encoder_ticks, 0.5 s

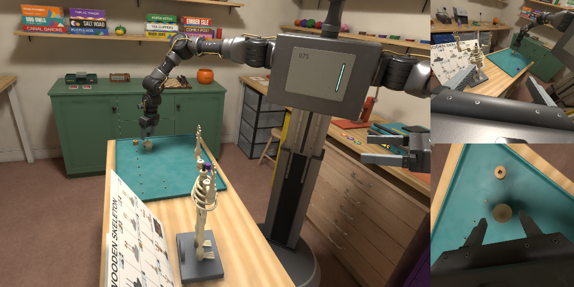R joints 85 96 -138 80 -35 -2 -12, 178 -773 101, 0 -18 -98, -100 -1 0, 68. L joints 85 56 -86 97 -31 52 -116, 527 183 467, -13 -95 -28, -99 13 0, 110. Torso joints 877. Base. Camera 1179 77 726, -81 -36 -45, -44 89 8
3012,3137,478,2960,1649,2028,1914,68,3019,2683,1066,3150,1700,2640,726,110,877,0,0,2048

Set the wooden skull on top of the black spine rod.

2899,3035,400,2903,1819,2085,2022,68,3022,2683,1064,3151,1701,2641,729,110,876,0,0,2048
